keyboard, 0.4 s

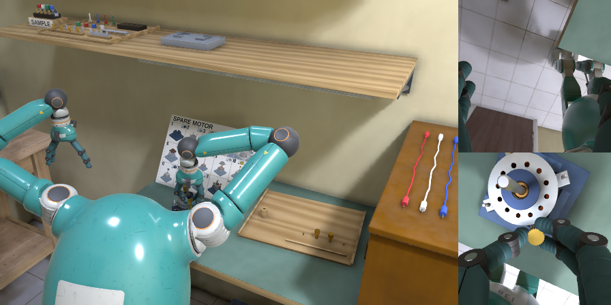R -138 831 1240, -5 97 22, 100 5 -1, 6, tips 0 -14 146, 12 8 147, -12 12 146. L -565 720 1312, 0 100 0, 98 0 -22, 126, tips 0 75 145, 12 -74 147, -12 -74 147. Camera 1815, 0 46 89, 100 0 0

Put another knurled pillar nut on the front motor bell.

R> i1 e4 j1 x6 thumb 0 1 -1 middle 0 1 0
